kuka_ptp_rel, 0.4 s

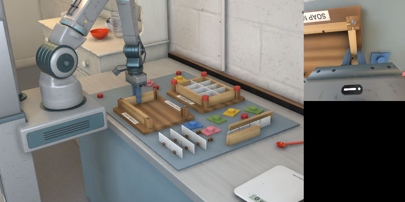R joints -10 40 10 128 -28 14 46, 425 124 46, 0 0 -100, 1 100 0, 15. Torso joints 549. Base. Camera -344 -1343 742, 46 80 -39, 85 -52 -5

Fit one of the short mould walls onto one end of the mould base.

PTP_REL {A1 0.21, A2 -0.18, A3 0.25, A4 -0.01, A5 0.10, A6 0.25, A7 -0.15}
GRIP(30.2)
